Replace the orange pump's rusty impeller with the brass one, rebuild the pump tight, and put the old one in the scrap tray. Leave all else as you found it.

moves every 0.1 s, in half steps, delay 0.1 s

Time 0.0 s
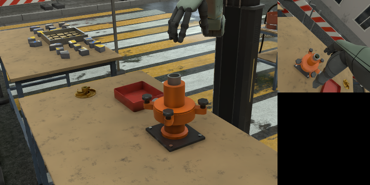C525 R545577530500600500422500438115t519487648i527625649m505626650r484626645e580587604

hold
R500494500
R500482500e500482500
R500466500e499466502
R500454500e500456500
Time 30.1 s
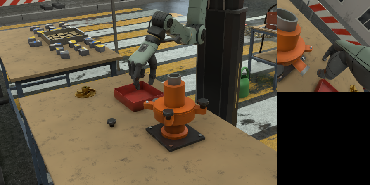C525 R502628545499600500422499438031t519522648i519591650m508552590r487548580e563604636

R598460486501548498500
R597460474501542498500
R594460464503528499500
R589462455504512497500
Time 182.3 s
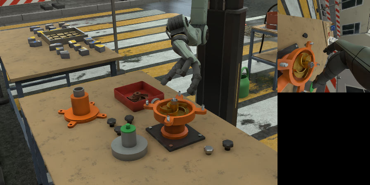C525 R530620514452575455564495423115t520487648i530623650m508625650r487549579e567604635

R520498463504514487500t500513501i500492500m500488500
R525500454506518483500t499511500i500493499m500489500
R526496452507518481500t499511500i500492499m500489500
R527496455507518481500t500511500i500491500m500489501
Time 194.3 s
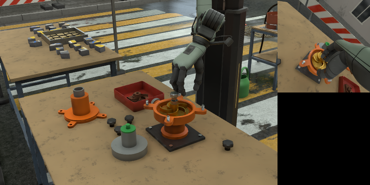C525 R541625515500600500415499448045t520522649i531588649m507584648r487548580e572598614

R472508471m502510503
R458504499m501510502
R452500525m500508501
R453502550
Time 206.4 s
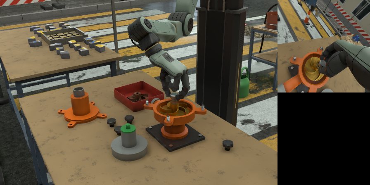C525 R527627514500600500581500441024t518533648i531576649m508577649r487549570e543585601

R503498499500550500500
R503498499500548500500t507537486r499502499
R501498498500548500500
R501498498499548502500
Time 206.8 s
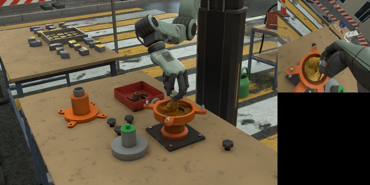C525 R527627514500600500558500418024t517534648i531576649m508577649r487551568e547590607

R501498498497548501500
R501498498498548499500
R501498498500550500500t509537485
R501498498499544502500
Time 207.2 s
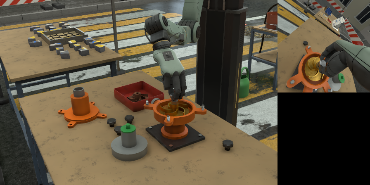C525 R527627514500600500521500402024t516534648i531576649m508577649r486552567e555596615

R501498498499532502500
R498498499500522500500t513537486m499481492
R498498499500518500500
R500500500500498500500t515537486
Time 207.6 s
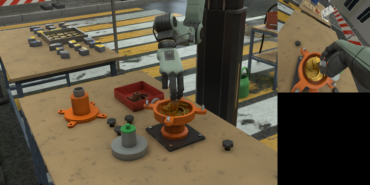C525 R527627514500600500500500400023t513534648i532575649m508578650r486552567e558597617

hold
Rt516537485
hold
hold
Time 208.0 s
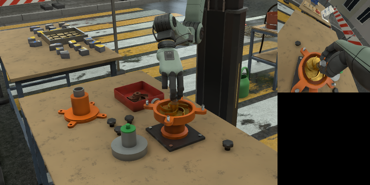C525 R527627514500600500503500400023t514534648i532575649m508578650r486552567e557597617

R500502500t512529491i497488496m500485494
Rt504510498i499496499m500495498
Rt500499500i500501500m499500500
R500504500m499500500
Rt501500500i500501500m500501500
Rt501500500i500501500
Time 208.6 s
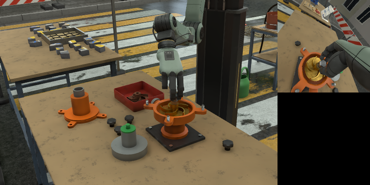C525 R527627514500600500503500400027t513532648i532577649m507579650r486552567e557597617

Rt501498500i500503500m500503500
Rt503493500i499508500m500507500r500498503
Rt504490500i499512500m501511500r501497507
Ri499511501m501509500r501497508
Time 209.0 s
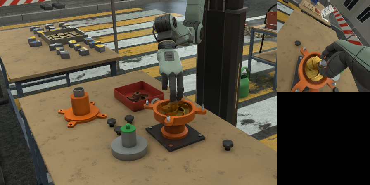C525 R527628514500600500502500400041t516526648i531585649m508586650r486550570e557597617

Rt503495501i499505501r500498507
Rt502499501m500501500r500500505
R500494500t501499500i500501500m500501500r500500504
R500480500t501496500i500504500m500504500
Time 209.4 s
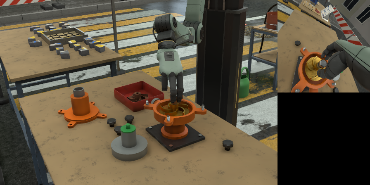C525 R527627514500600500502500400050t519521649i531591650m508591650r487548578e557597617

R498466499t500493500i500508500m500507500
R493458496500502500500t500490500i500510500m500510500
R482460491500506500500t500492500i500508500m500508500
R462478481500512500500
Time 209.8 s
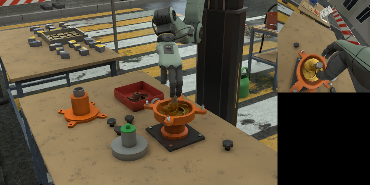C525 R525619513500600500500500400070t519512649i531601650m508601650r487548579e555596614

R440496473500518500500
R425514467500524500500
R417524461500528500500
R415530460499532502500
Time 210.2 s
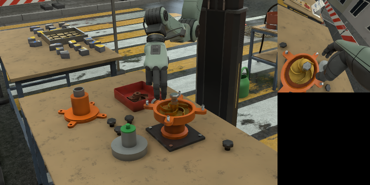C525 R512621507500600501486501401073t519510649i531602650m508603650r487548579e551592609

R417534461499534502500
R418536462499532502500
R420534463499528502500
R429530467496524503500
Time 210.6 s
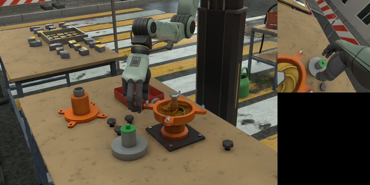C525 R494628498501600501463501407073t519510649i531602650m508603650r487548579e544586601

R442524474496520503500
R456518481499512502500
R471512486499508502500
R486506493
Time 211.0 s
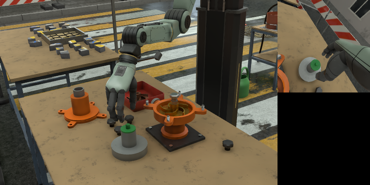C525 R482633493501600501451501413073t519510649i531602650m508603650r487548579e537577594

hold
hold
hold
R509514495
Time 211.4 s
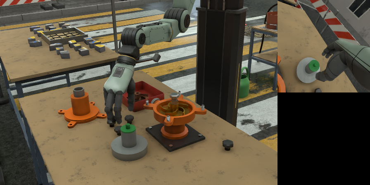C525 R481633492500600500451500413073t519510649i531602650m508603650r487548579e537577594

R516528490
R515540492499500502500
R510542494
R505540498
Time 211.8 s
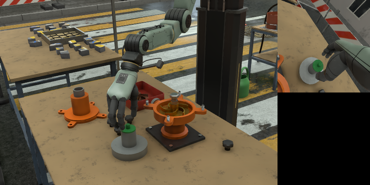C525 R484640491500600500451500413073t519510649i531602650m508603650r487548579e539577593

R502530501
R500526500
R500524500
R500524500
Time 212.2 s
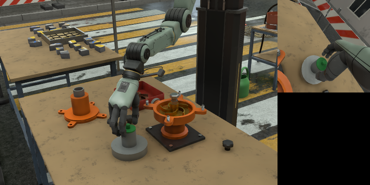C525 R484647491500600500451500413073t519510649i531602650m508603650r487548579e538576592

R500524500
R500522500
R501520503
R500512500
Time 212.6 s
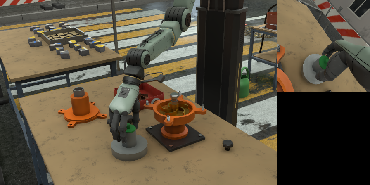C525 R484652491500600500451500413073t519510649i531602650m508603650r487548579e538576592

hold
R500498500
hold
hold
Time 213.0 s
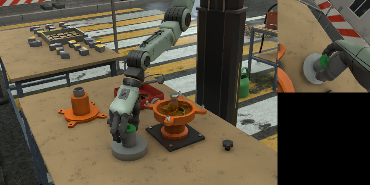C525 R484653491500600500451499413073t519510649i531602650m508603650r487548579e538575591

Rt500503500i500499500m500498500
Rt500507500i500495500m500495500
Rt500510500i500492500m500491500
Rt500511500i500490500m500490500
Rt500510500i500489500m500489500
Rt500509500i500489500m500489500
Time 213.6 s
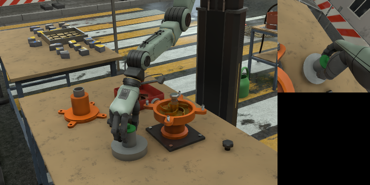C525 R484653491500600500451499413053t519521649i531593650m508593650r487548579e538575591

Rt500500499i500499500m500500499
Rt501512498i499496499m500496498r500500498
Rt502524494i499490497m499491496r500500496
Rt503529493i499487497m499487496
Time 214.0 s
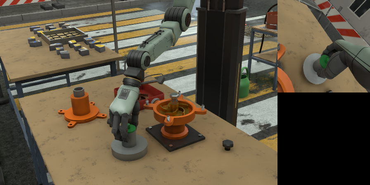C525 R484653491500600500451500413047t519523648i531589650m508589649r487548578e538575591

R500496500r500500496
R500480500t503530492i498483497m500484496r500500497
R500460500r500500497
R502432501500498500500r500501497
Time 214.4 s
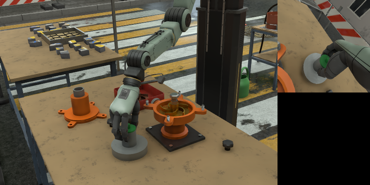C525 R484652491500600500451500413045t519525648i531589650m508588649r487548574e538576592

R507412504
R514400507500498500500t503531492r500501497
R523400511500496500500
R533404519r500501497
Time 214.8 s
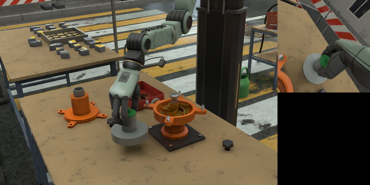C525 R486632492499600499452499412045t519524648i531588650m508588650r487550570e541580596

R542408523501496498500
R551418527
R557426530503496499500r500502499
R566438534503496499500
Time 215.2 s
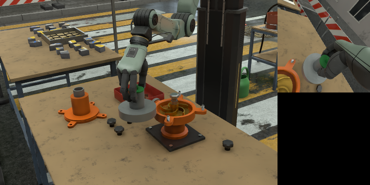C525 R496614497499600499454499411045t519524649i531588650m508588650r487550568e546585599

R571442537501496498500
R578448541501496498500
R579456543501496498500
R574470541503496499500
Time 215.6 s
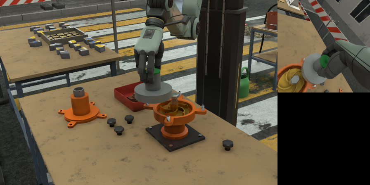C525 R512602505499600499457499410045t519524649i531588650m508588650r487552567e553590604

R564484534503496499500
R552504526
R539520519501498498500
R522528513
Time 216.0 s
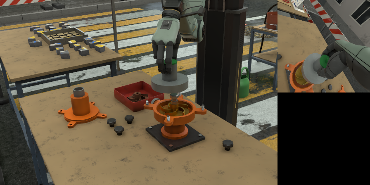C525 R525601512499600500459499409045t519524649i531588650m508588650r487552567e559594609

R510526507
R504516502
hold
hold
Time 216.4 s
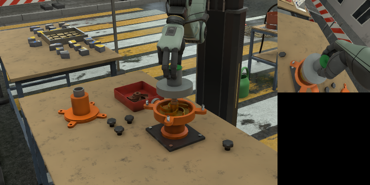C525 R527607514500600500459500409045t519524649i531588650m508588650r487552567e560595611

hold
hold
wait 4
R499510502
R498526504
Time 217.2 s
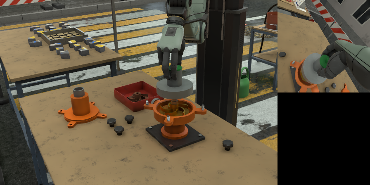C525 R527607513500600500459500409045t519524649i531588650m508588650r487552567e560596612

R498538504
R499540502
R502542501
R502540501
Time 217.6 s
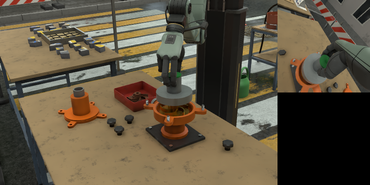C525 R527616514500600500459500409045t519524649i531588650m508588650r487552567e561597616

R502540501
R499538502
R499532502
R500526500
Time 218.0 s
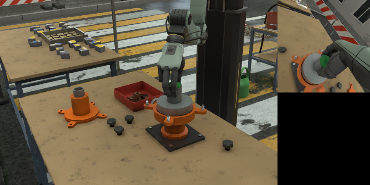C525 R527625514500600500459500409045t519524649i531588650m508588650r487552567e562599619

R502514501
hold
hold
R500498500t501527493i498486497m500488496
